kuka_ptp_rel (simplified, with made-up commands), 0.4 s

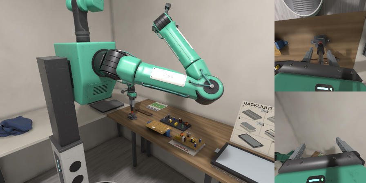R joints 59 57 -10 141 -113 68 38, 476 -219 745, 83 55 -7, 55 -84 0, 110. L joints 67 40 -96 101 -113 73 -130, 527 182 133, 0 1 -100, 27 96 1, 50. Torso joints 827. Base. Camera -336 -841 690, 64 70 -31, 73 -68 -3

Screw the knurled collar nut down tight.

L: PTP_REL {A1 4.44, A2 1.99, A3 2.43, A4 4.78, A5 4.15, A6 5.04, A7 0.80}
